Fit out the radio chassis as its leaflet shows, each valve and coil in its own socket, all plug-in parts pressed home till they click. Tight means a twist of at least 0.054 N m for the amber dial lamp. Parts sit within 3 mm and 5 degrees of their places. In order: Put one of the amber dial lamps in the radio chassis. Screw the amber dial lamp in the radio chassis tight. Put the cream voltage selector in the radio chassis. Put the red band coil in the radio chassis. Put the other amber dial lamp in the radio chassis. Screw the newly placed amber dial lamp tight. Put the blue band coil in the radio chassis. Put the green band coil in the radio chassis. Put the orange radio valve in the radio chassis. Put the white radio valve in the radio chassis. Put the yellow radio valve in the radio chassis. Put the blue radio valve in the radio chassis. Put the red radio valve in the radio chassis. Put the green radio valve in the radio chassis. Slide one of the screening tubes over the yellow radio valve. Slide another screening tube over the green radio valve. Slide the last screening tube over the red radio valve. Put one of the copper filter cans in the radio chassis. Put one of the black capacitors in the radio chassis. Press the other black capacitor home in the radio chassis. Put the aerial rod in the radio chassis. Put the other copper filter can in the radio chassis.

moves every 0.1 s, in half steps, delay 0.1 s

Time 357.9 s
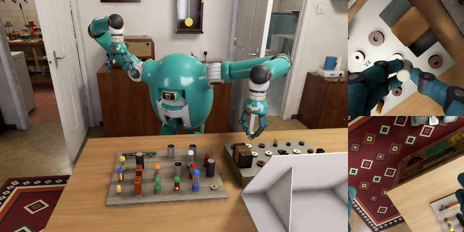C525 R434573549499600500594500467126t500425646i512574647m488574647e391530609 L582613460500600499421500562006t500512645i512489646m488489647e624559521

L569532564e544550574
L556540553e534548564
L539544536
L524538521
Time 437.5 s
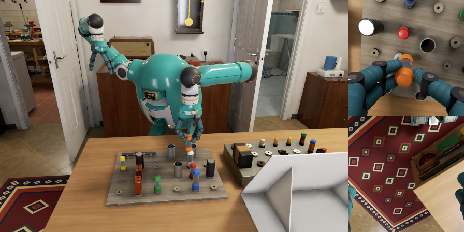C525 R407573558499600500589500455126t500425646i512574647m488574647e373530623 L520612446500600499403500477012t500515644i512487646m488486646e576560490

L594504541
L594504539
L594504539
L594504541
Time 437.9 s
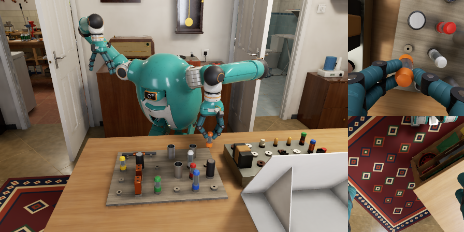C525 R408573558499600500589500455126t500425646i512574647m488574647e373530623 L541613455500600499403500476012t500515644i512487646m488486646e592561505

L594504541e551512576
L592504540
L592504540
L594508541502498500500
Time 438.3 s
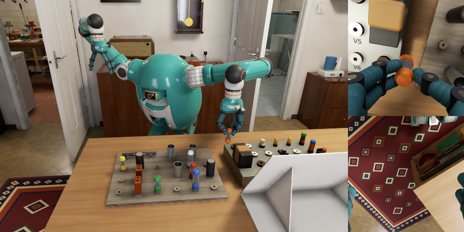C525 R408573558499600500589501455126t500425646i512574647m488574647e373530623 L562614464500600500403500476012t500515644i512487646m488486646e604563522

L592512540e526514574
L580518533e519514561
L562522526e514512550
L539524517e508508533
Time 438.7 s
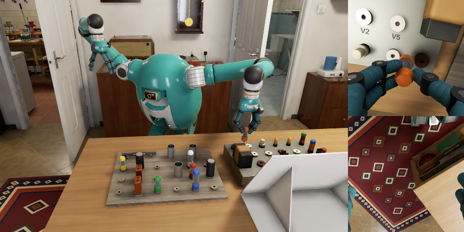C525 R408573558499600500589501455126t500425646i512574647m488574647e373530623 L581617472500600500403500475012t500515644i512487646m488486646e610566538

L520522508
L507514503
L502504501
hold
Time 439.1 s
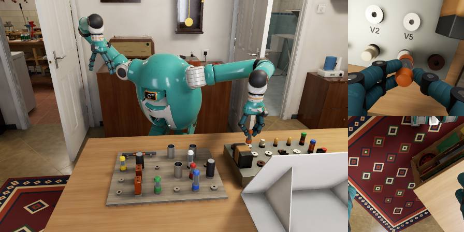C525 R407573558499600500589501455126t500425646i512574647m488574647e373530623 L585621474500600500403500475012t500515644i512487646m488486646e611567543

Lt500478489m500521490
hold
L500502498503500497500
L499504496505500495500
L499506496503500495500
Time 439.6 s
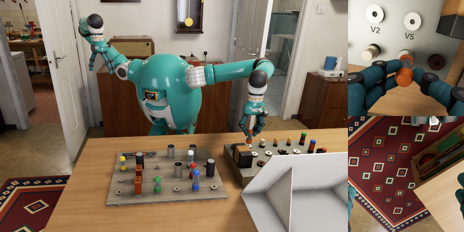C525 R408573558499600500589501455126t500425646i512574647m488574647e373530623 L585621474501600501403501475012t500515644i512487646m488486646e611567542

L500508500
L500512500
L500512500
L500508500
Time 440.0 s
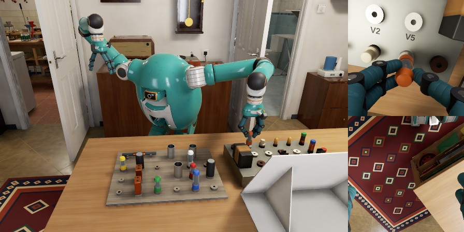C525 R408573558499600500589501455126t500425646i512574647m488574647e373530623 L585623474503600503403504475012t500515644i512487646m488486646e610566541

hold
hold
hold
L500510500
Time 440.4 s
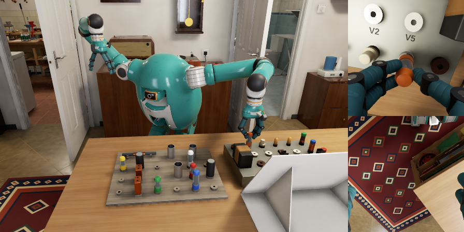C525 R408573558499600500589501455126t500425646i512574647m488574647e373530623 L585624474503600502403504475012t500515644i512487646m488486646e610566541

L500520500
L500524500
L500532500
L502532500t500478489i500517493m500519493
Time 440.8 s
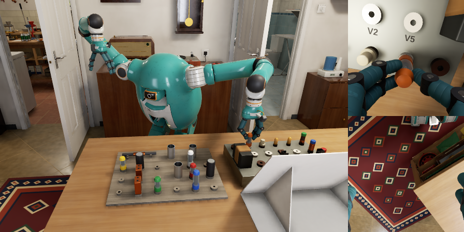C525 R407573559499600500589500455126t500425646i512574647m488574647e373530623 L585625474503600502403504475011t500515644i512487645m488485645e610566541

L502528500
L502514500
L502502500e502508500
L502496500
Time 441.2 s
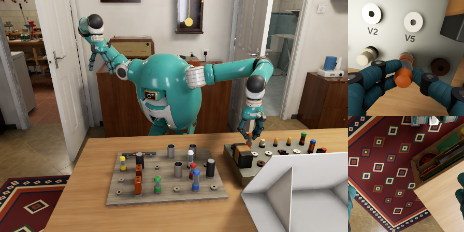C525 R407573558499600500589501455126t500425646i512574647m488574647e372530623 L585625474503600502403504475012t500514643i512487645m488485646e610566541

L502492500
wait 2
L500496500t500482492i500513495m500515494
L500500500t500494498i500504499m500505499
Lt500501500i500499500m500499500
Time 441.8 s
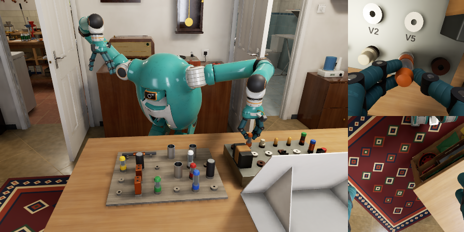C525 R408573558499600500589501455126t500425646i512574647m488574647e373530623 L585625474503600503403504475012t500516644i512487646m488485647e610566541

L500496500t500502500i500498500m500498500
L500488500t500503500i500497500m500497500
L500476500t500503499i500496499m500496499
L498458499
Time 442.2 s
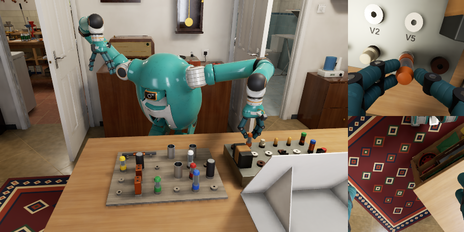C525 R408573558499600500589501455126t500425646i512574647m488574647e373530623 L585623474503600502403504475019t500519645i512484647m488482647e610566541

L491446496500498500500t500502500i500496500m500496500
L456454486500494500500t500501501
L419470472500492500500t500501501i500497500e483492438
L401488466500490502500t500501501i500498500e478496425
